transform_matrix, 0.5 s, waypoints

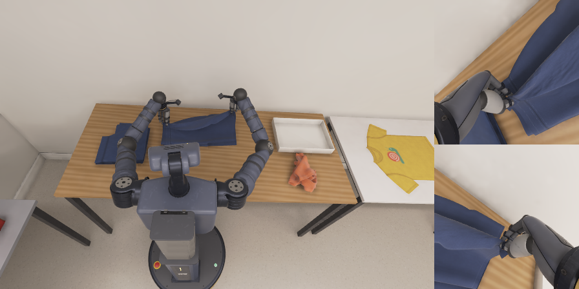R 680 -258 166, -8 0 -100, 100 0 -8, 0, tips 17 40 124, 21 54 125, 5 50 125, -12 47 121, -28 49 110. L 633 149 77, -42 0 -91, -91 0 42, 1, tips 16 -35 125, 22 -52 126, 3 -50 125, -13 -47 122, -27 -49 109. Base. Camera -324 -88 1152, 60 -6 -80, -1 -100 7
right matrix: -0.001 0.997 -0.081 0.680 1.000 0.001 0.000 -0.258 0.000 -0.081 -0.997 0.166; gripper: 0.000; thumb: 0.017 0.040 0.124; index: 0.021 0.054 0.125; middle: 0.005 0.050 0.125; ring: -0.012 0.047 0.121; little: -0.028 0.049 0.110
left matrix: 0.001 -0.906 -0.423 0.633 -1.000 -0.001 -0.001 0.149 0.000 0.423 -0.906 0.077; gripper: 0.001; thumb: 0.016 -0.035 0.125; index: 0.022 -0.052 0.126; middle: 0.003 -0.050 0.125; ring: -0.013 -0.047 0.122; little: -0.027 -0.049 0.109
base: 0.000 0.000 0.000

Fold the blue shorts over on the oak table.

right matrix: -0.007 0.997 -0.074 0.623 1.000 0.007 -0.005 -0.260 -0.004 -0.074 -0.997 0.204; thumb: 0.020 0.076 0.104; index: 0.019 0.035 0.116; middle: 0.005 0.039 0.119; ring: -0.012 0.047 0.122; little: -0.027 0.049 0.109
left matrix: 0.001 -0.909 -0.417 0.621 -1.000 -0.002 0.000 0.150 -0.001 0.417 -0.909 0.090; gripper: 0.000; thumb: 0.020 -0.077 0.103; index: 0.018 -0.027 0.114; middle: 0.005 -0.040 0.120; ring: -0.012 -0.046 0.122; little: -0.028 -0.050 0.109
